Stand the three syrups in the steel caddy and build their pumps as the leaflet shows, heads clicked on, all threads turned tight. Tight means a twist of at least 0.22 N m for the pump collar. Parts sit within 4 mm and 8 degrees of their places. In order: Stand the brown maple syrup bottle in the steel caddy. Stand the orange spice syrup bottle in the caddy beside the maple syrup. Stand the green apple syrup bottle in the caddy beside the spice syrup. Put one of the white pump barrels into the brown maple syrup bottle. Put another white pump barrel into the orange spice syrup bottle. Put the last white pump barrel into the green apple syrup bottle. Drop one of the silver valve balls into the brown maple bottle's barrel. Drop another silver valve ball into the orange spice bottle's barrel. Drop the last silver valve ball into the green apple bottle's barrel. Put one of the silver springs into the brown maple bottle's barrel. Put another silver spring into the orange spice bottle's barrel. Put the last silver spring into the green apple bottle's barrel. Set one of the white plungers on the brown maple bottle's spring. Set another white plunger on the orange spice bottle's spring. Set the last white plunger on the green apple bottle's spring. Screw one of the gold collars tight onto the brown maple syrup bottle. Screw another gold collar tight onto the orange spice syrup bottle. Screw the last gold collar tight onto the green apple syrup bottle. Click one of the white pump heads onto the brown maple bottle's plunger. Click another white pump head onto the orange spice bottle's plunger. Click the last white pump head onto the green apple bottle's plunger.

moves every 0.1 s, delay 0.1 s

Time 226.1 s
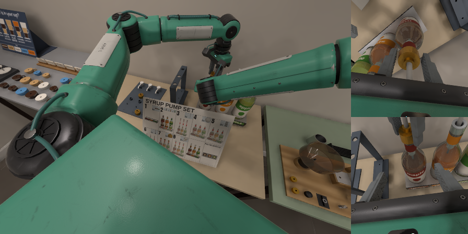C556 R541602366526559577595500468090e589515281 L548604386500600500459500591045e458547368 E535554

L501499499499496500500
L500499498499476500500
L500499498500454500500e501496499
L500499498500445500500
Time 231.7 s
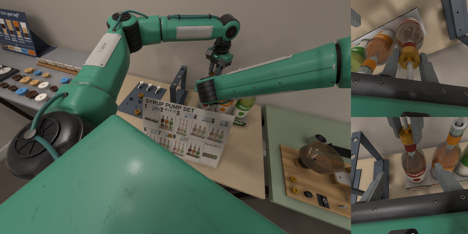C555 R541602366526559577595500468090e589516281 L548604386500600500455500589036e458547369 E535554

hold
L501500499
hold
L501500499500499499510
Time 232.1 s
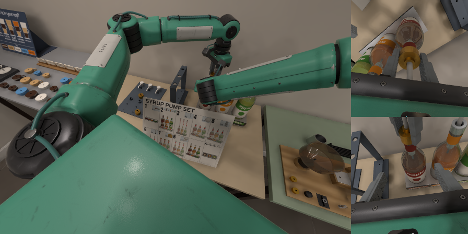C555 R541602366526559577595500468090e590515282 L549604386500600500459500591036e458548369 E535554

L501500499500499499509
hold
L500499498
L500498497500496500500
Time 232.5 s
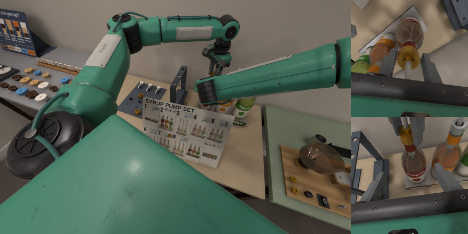C556 R541602366526559576595500468090e589515281 L549605386500600500459501591045e458548368 E535554

L500498498500476500500e502496499
L500498499500455500500
L500498498500445501500
L500498498500443501500e504498500
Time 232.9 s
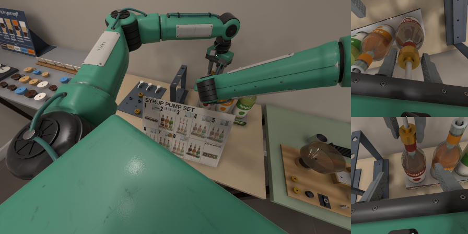C556 R541601366526559576595500468090e590514281 L548603386500600500416500554045e458545368 E535554

L501500499500443500500
L501499499500444500500e502496499
L500499498499443500500
L500498498499443500500
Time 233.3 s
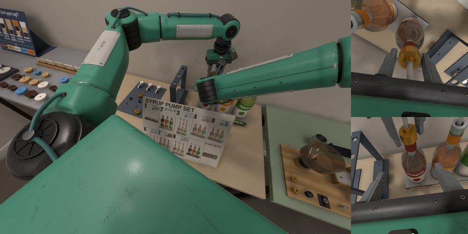C556 R541601366526559576595500468090e590515281 L549603386500600500404500472045e458544368 E535554

L500498498500443500500e503497500
L500499499500443501500
L500499499500444500500e504498500
L500500498499443500500
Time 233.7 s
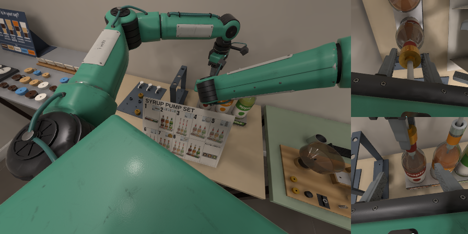C556 R541602366526559577595500468090e589515281 L549604386500600501459501409045e458543368 E535554

L500498498499443500500e503496499
L500499498500443500500
L500498499500443500500e503495499
L500498499499444500500
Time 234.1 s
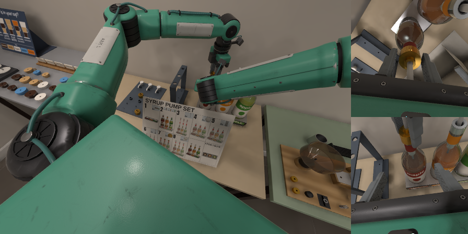C556 R541602366526559577595500468090e589515281 L548604386500600501543500410045e458541368 E535554

L500498499499444500500
L500500498499443501500e504496499
L500499498500444501500
L500498498500443500500
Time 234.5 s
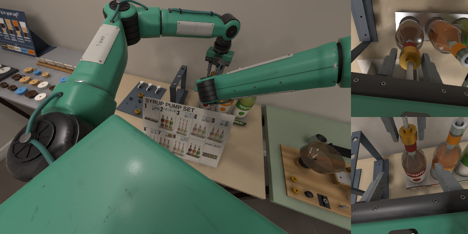C556 R541602366526559577595500468090e590515281 L549604386499600500596501474045e459539367 E535554

L500498499500444500500e502497499
L500499499500447500500
L500499499500467500500
L500499498500489500500
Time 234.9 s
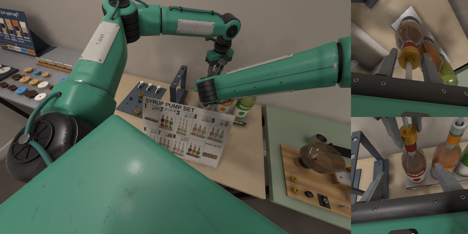C556 R541602366526559577595500468090e589515281 L549603386499600500590500543045e459537367 E535554

hold
hold
L500499499500501500460
L500499499500500500460
L500499499500500500462
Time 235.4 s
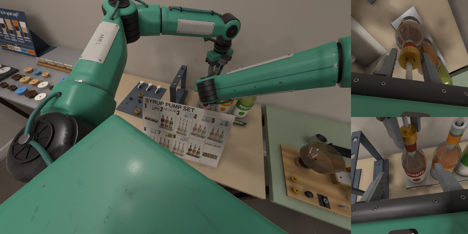C556 R541602366526559577595500468090e589515281 L549603386500600500590500544037e459537367 E535554

hold
L500499498500504500500
L500499498500524500500e502501500
L500500498501545500500
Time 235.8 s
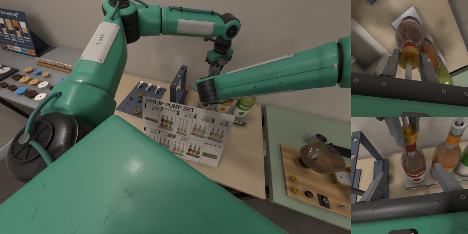C556 R541602366526559577595500468090e589515281 L548603386499600500593501537036e459537367 E535554

L500500498501554500500
L500500499500556499500e501506501
L500500499500557499500
L500500498501557499500
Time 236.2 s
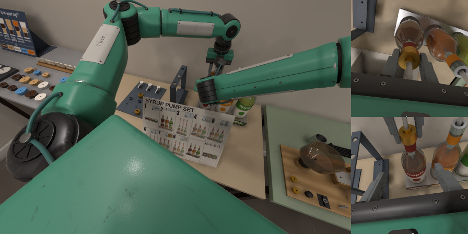C556 R541602366526559577595500468090e589515281 L548604386499600500591500457036e458540367 E535554

L500500498501556499500e501506501
L500500499500557499500
L501500499500556500500e502504500
L501500498501557499500
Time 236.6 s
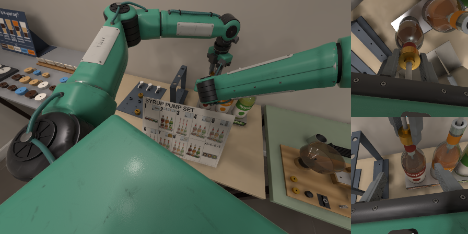C555 R541602366526559577595500468090e589515281 L548604386500600500527500404036e458542368 E535554

L500500498501557499500
L499500499500556500500e502506501
L500500499500556500500
L500500499501557499500e501502500
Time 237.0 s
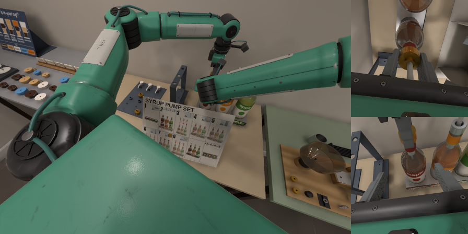C556 R541602366526559577595500468090e589515281 L549604386500600500445500417036e458544368 E535554

L500500499501557499500
L500500499501556500500
L501500499501557499500e503506501
L500500499501556499500
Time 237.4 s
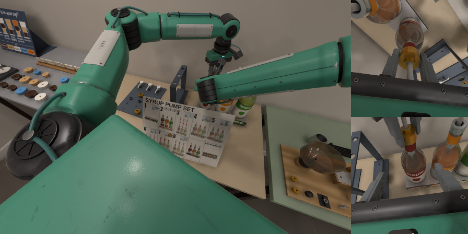C555 R541601366526559577595500468090e589515281 L549604386500600500401500488036e458545368 E535554

L500500499501557499500e501502500
L501500499501557499500
L501500499500557499500
L501500500500553499500e500504500
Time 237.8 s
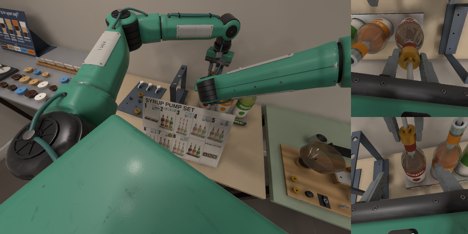C555 R541601366526559577595500468090e590515281 L548604386499600500427499568036e458546369 E535554

L501500499500532499500
L501500499500511499500
hold
hold
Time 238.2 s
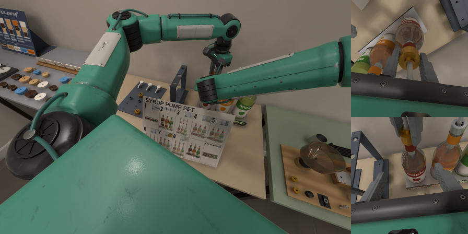C555 R541601366526559577595500468090e590515281 L549604386499600500459500591036e458546368 E535554

L501500499500500499510
L501500499500500499509
hold
hold
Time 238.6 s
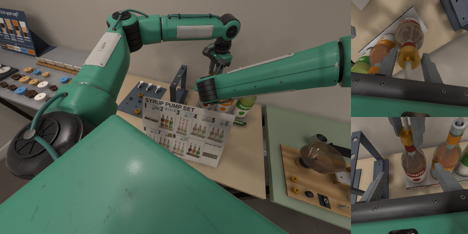C556 R541601366526559576595500468090e590515281 L549604386499600500459500591045e458546368 E535554

L500498497500495500500
L500498498500476500500
L500499499500455500500e502498500
L500500499500445500500
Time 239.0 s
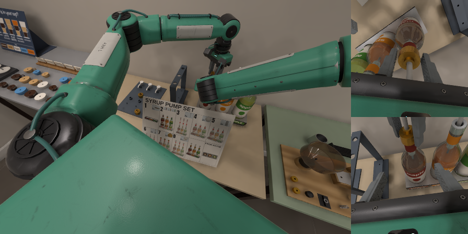C556 R541601366526559577595500468090e590514281 L549604386500600500438500578045e458546368 E535554

L501499498500443500500
L500499498500443500500e504499500
L500499498500443500500
L500499498499444500500e504497500
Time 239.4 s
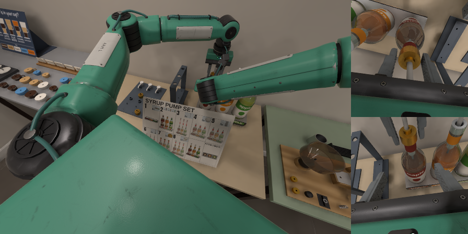C556 R541602366526559577595500468090e589515281 L549605386500600500400500504045e457546368 E535554

L500500499499443500500
L500499499500443500500e502496499
L500500498500443501500
L501498498499443501500
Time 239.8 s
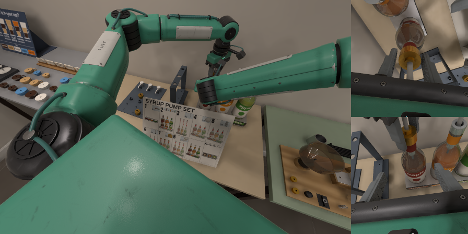C556 R541602366526559576595500468090e590515281 L549605386501600500432501427045e458543368 E535554

L501498498499443500500e504498500
L500500499500444500500
L499499499500443500500e502495499
L499500498499443500500
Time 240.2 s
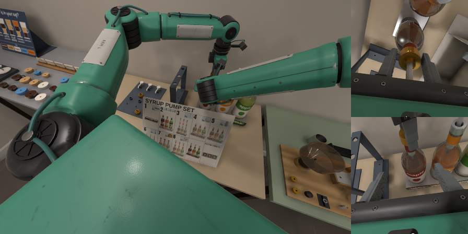C556 R541602366526559577595500468090e589515281 L549605386500600500511500401045e458542368 E535554

L500499498500443500500
L501499499500443500500e505498500
L501499499499443500500
L500499498499443500500e504495499
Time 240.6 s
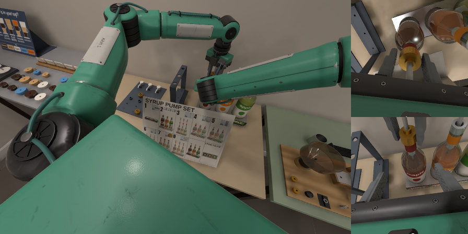C556 R541602366526559577595500468090e589515281 L549605386500600501583500444045e458541368 E535554

L499500498499443500500
L500498499500444500500
L500499499500448500500e503495499
L500499498500467500500
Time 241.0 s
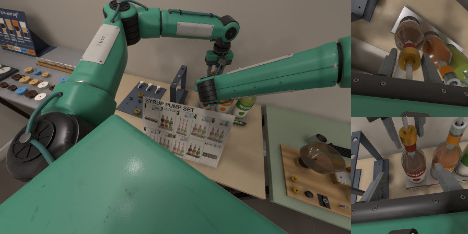C556 R541602366526559577595500468090e590515281 L549605386500600500597500526045e459538367 E535554

L500498498500488500500
hold
hold
L500499499500501500460
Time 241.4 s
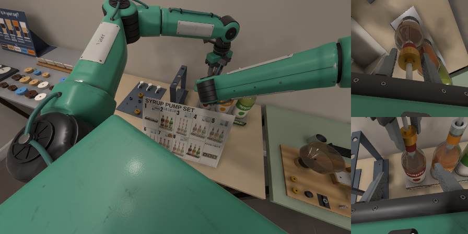C556 R541602366526559577595500468090e589515281 L549605386500600500590500544045e459538367 E535554

L500499499500501500460
L500499498500500500460
L500499498500500500490
L500499498500504500490
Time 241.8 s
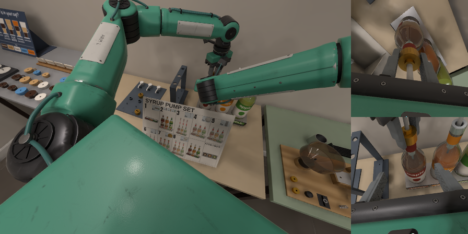C556 R541602366526559577595500468090e589515281 L549605386500600500590500544037e458538367 E535554

L500499498500522501490
L500500498501543500500
L500500498501552500500e503506501
L500500499501553500500
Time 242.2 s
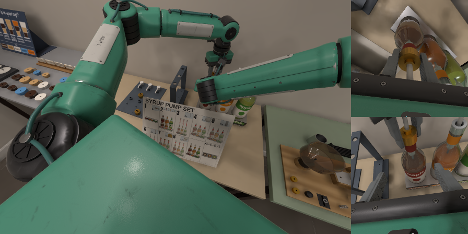C556 R541602366526559577595500468090e589515281 L548605386500600500600500502037e458540367 E535554

L500500499501553500500
L500500499501553500500e502503500
L500500499501554500500
L500500499501553500500
